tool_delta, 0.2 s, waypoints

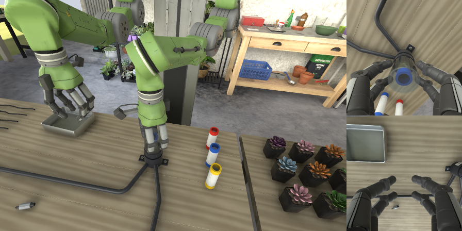R -271 312 381, 0 100 0, 99 0 -17, 30, tips 18 -23 147, 18 23 146, -18 23 146, -18 -23 146. L -43 373 339, 1 100 0, -38 0 92, 45, tips 18 30 146, 18 -31 146, -18 -31 146, -18 31 147. Base. Camera 477, 3 63 78, 100 -5 0

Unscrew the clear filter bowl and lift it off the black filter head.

R500500500500500500501t500500500i500500500m500500500r500500500 L500500500500500500492t500496500i500505500m500505500r500495500 B500500500
